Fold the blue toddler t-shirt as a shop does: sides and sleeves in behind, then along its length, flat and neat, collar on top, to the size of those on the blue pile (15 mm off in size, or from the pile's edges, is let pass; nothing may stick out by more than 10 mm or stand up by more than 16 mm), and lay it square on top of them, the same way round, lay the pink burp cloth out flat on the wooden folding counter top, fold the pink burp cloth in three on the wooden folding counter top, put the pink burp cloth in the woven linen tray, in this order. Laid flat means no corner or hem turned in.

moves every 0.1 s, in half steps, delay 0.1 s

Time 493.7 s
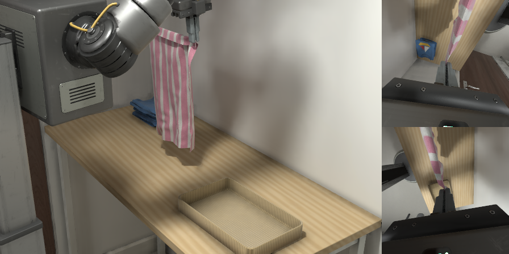C523 R502599634508599507579490561002e518515573 L464599683493596526421511439003e412510680

hold
hold
hold
hold
hold
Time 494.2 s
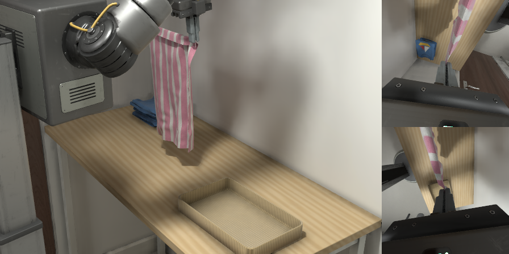C523 R502599634508599507579490561002e518515573 L464599683493596526421511439003e412510680

hold
hold
hold
hold
hold
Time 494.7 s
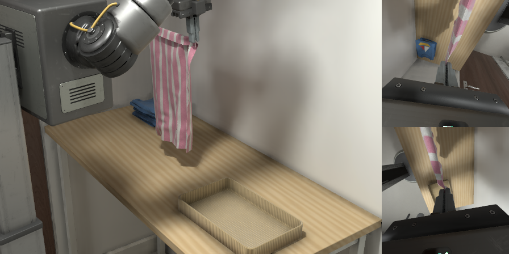C523 R502599634508599507579490561002e518515573 L464599683493596525421511439003e412510680

hold
hold
hold
hold
hold
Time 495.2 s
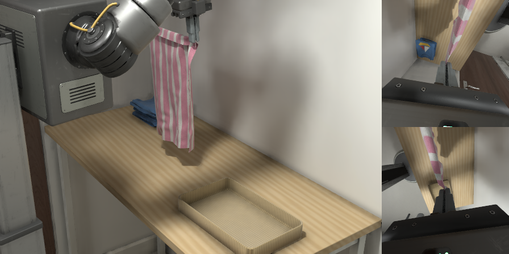C523 R502599634508599507579490561002e518515573 L464599683493596526421511439003e412510680

hold
R510500507502500497500 L511500508502500497500
R523502516505502493500 L524502517505502493500
R535504523505502493500 L537504524505502493500
R540506526505502493500 L544506528505502493500
R547506531506502492500 L550506533506502492500
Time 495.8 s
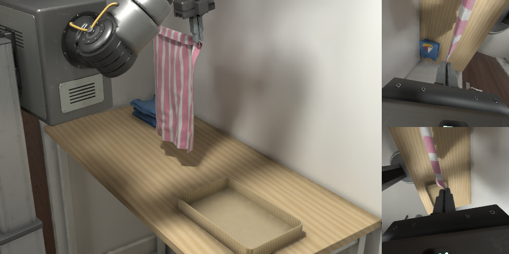C523 R506600637511599509579486560002e519515574 L468600686497596528421514440003e413511680

R550506533506500492500 L552506534506502492500
R552506534506500492500 L555504537506502492500
R552506534506502492500 L557506538506502492500
R552506534506502492500e497508515 L555506537507502493500e532518486
R550506533506502492500 L553506535507502493500e529518486
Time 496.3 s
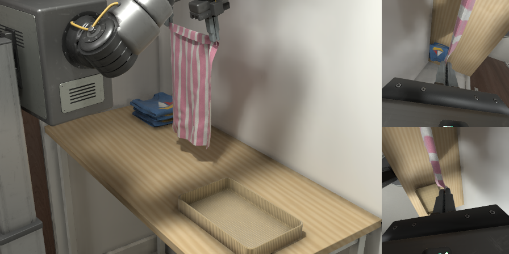C523 R518601645517598513578478558002e519519577 L481601695503595532421522442003e421516679

R544506531507502490500 L548506532506502492500e526518491
R541506529507502490500 L545506530506500492500
R538506527506500492500 L539508525506500492500
R534508524505500493500 L536508525506500492500
R533510523503500495500 L534510524505502493500e517530510
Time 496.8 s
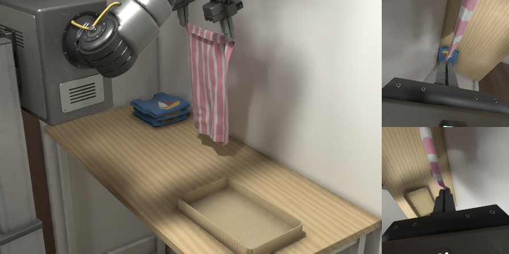C523 R530603653524595517577470556002e519521582 L494603703509593536423529444003e428521676

R533510523505500493500 L533510523503500495500e519532508
R533512523505500493500 L533512523503500495500
R531512522505500493500 L533512523505500493500
R531512522505500493500 L531512522505500493500
R529512521505500493500 L529510521505500493500e517532507
